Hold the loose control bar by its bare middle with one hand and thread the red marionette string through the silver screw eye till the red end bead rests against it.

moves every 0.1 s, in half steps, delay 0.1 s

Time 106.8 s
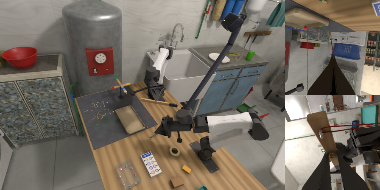C540 R526640404539501408501600502017 L531688386413545520477500403000

R492410556
R490410557495500504500
R493410558
R493410555
R494412552
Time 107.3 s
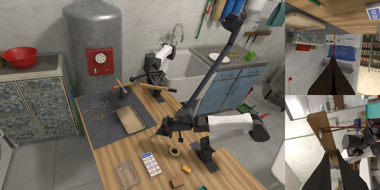C540 R524625415539501408502600502017 L532689386413547517481499402000

R492420546
R493430540
R496438528
R499440518
R500444510
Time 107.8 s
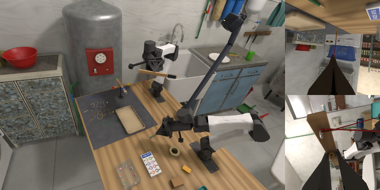C540 R521610424539500408501600501017 L532689386413547517481499402000

R498452504
R497460500
R497460500
R498458501
R498460504
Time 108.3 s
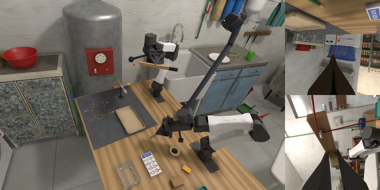C540 R521600425539500408501600500017 L532689386413547517481499402000

R498468504
R498476504
hold
hold
hold
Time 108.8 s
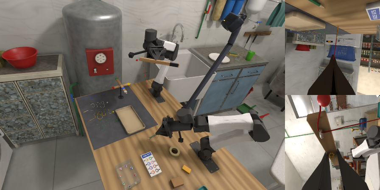C540 R521595425539500408500600500017 L532689386413547517481499402000

hold
hold
hold
hold
hold
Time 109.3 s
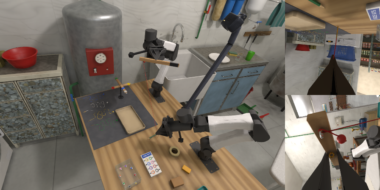C540 R521595425539500408500600500017 L532689386413547517481499402000

hold
hold
hold
hold
hold
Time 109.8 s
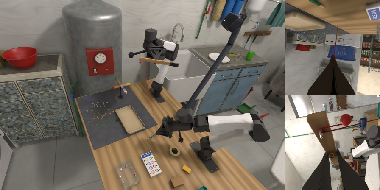C540 R521595425539500408500600500017 L532689386413547517481499402000

hold
hold
hold
hold
hold
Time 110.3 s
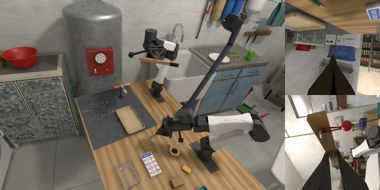C540 R521595425539500408500600500017 L532689386413547517481499402000

hold
hold
hold
hold
hold
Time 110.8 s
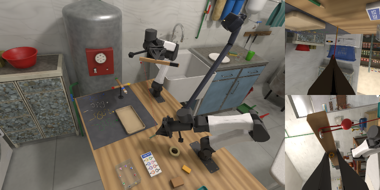C540 R521595425539500408500600500017 L532689386413547517481499402000

hold
hold
hold
hold
hold
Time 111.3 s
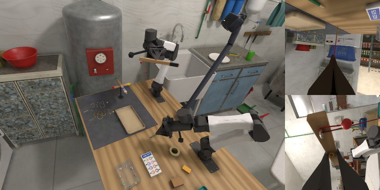C540 R521595425539500408500600500017 L532689386413547517481499402000

hold
R500490503
R500486503
R500480503
R502474503
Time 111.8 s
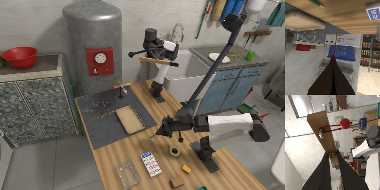C540 R521594425539500408501600500017 L532689386413547517481499402000

R502470503
R504468502
R503468500
R500470500
R500476500
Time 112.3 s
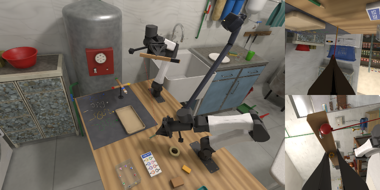C540 R521589425539500408500600500017 L532689386413547517481499402000

R501482502
R501488502
R503488500
hold
hold
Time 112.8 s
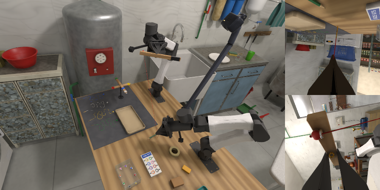C540 R521587425539500408501600501017 L532689386413547517481499402000

hold
hold
hold
hold
hold
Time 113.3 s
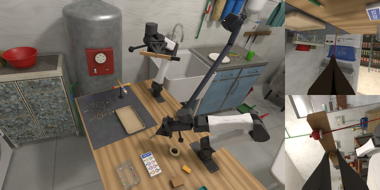C540 R521586425539500408501600501017 L532689386413547517481499402000

hold
hold
hold
hold
hold
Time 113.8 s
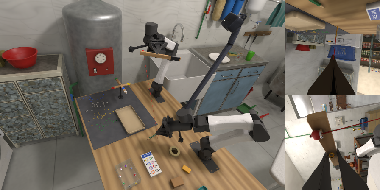C540 R521586425539500408501600501017 L532689386413547517481499402000

hold
hold
hold
hold
hold
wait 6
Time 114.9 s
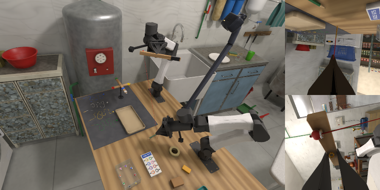C540 R521586425539500408501600501017 L532689386413547517481499402000

hold
hold
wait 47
R502494503
R501498502
R503506500
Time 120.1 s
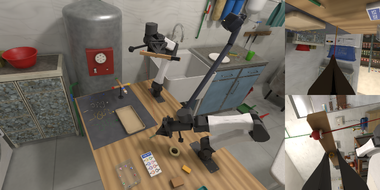C540 R521586425539500408501600501017 L532689386413547517480499402000

R502514503 L504506499500500497538
R502518503
R507516502
R502512503
R502506503 L506504498
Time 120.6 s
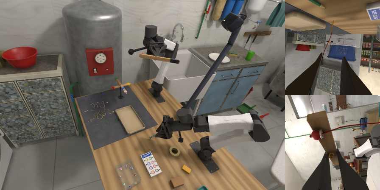C540 R521590425539500408501600501017 L532689386413547517480499402038

L508494494501496494500
L510478487500494493500
L515448474501488492500
L516420461501484492500
R502502503498504501500 L517400452500480490500
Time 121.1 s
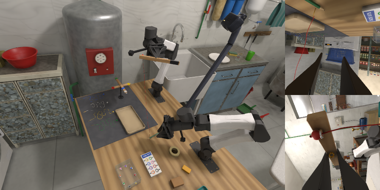C540 R521592425539500408501600501017 L534687384415552514483499401038

R504510502500510500500 L516394451499478488500
R504522499502518496500 L519394448500478487500
R506532495504524495500 L522396446502478486500
R504542495506530491500 L522402446502478486500
R502546496506532491500 L521408455500480487500
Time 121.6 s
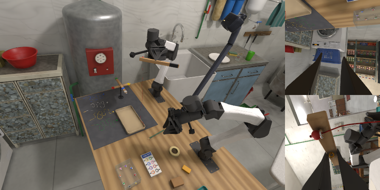C540 R521596425530502405504600503017 L539664372419559501499500400038

R502548499506534491500 L517428465500484490500
R502546499506534491500 L512450476501488492500
R503544500506534491500 L509472486
R503542500504534489500
R503544500504536489500 L502494496
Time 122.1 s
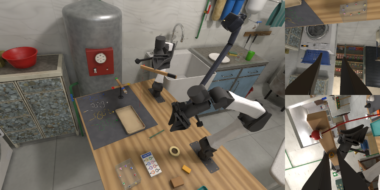C540 R521608424504508400513599509017 L542649365425565492509499400038

R503544500504536489500
R501544502504534489500
R501542502504534489500
R502542499504534489500
R505546496504534489500
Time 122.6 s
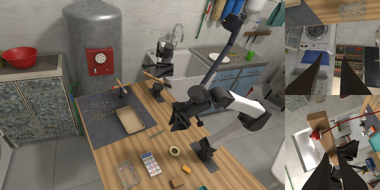C540 R522620424477516404524596510017 L542649365425565492510499400038

R505552496504534489500
R505554496507532490500
R503552498507532490500
R505554496507534490500
R503554498509534488500
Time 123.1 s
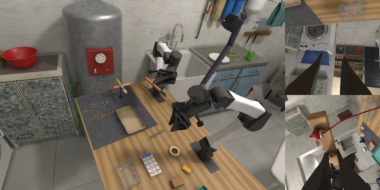C540 R522631424454524414534594508017 L542649365425565492510499400038

R503554498509534488500
R503548500506534488500
R507542502506534488500
R508540501506534488500
R508540501503534488500
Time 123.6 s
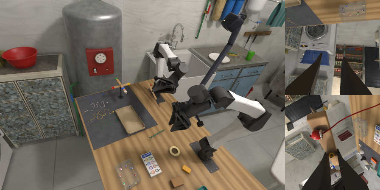C540 R523645424436535432544589504017 L542649365425565492510499400038

R508544504502534489500
R508546507502532486500
R510550507501532484500
R512550509498532484500
R508548511498532484500
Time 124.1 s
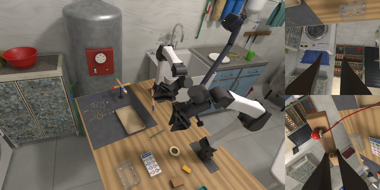C540 R525656425426546451555584495017 L542649365425565492510499400038

R508546514495530484500
R512548516494528482500
R515552516495528479500
R515554514493528478500
R512554513491528477500
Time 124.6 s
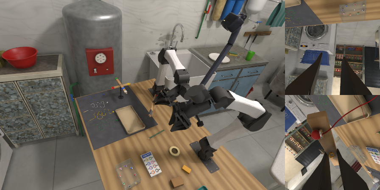C540 R528668429423555468563575479017 L542649365425565492510499400038

R512550513489528476500
R513552518491528477500
R515558524493528478500
R516562525496526478500
R513562525495526476500
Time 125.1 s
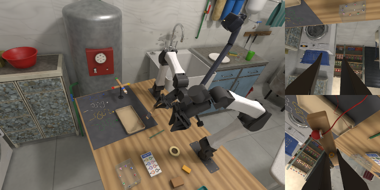C540 R531679432429566478568559458017 L542649365425565492510499400038

R511562522493524478500
R512558519491520477500
R516552518488516477500
R518540517485508476500
R519534516482502476500
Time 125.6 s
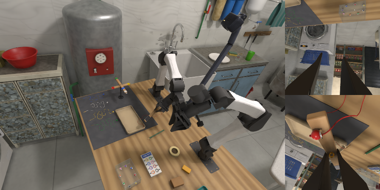C540 R535693437438578486569545444017 L542649365425565492510499400038

R521532512482496476500
R521532512483490478500
R521532512483488478500
R520532513482486479500
R518532511482486479500
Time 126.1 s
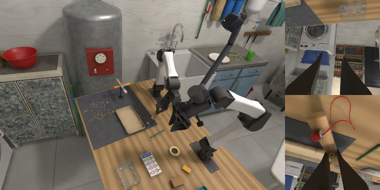C540 R540701440455585474578524442017 L542649365425565492510499400038

R519534508483486480500
R516532508487488482500
R513530508489492486500
R508528504491494492500
R504526502
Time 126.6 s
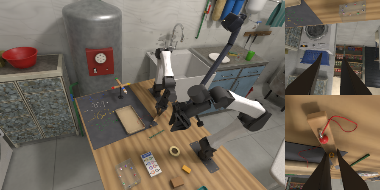C540 R544709443471587461585505448017 L542649365425565492510499400038

R500524500
R500524500
R500522500
R498518504
R498516504
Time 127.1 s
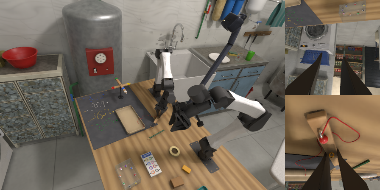C540 R545714443472586458586502449017 L542649365425565492510499400038

hold
hold
L494502509499502498500
L488510521498508494497
L477526539494518489500
L467540557494526485500
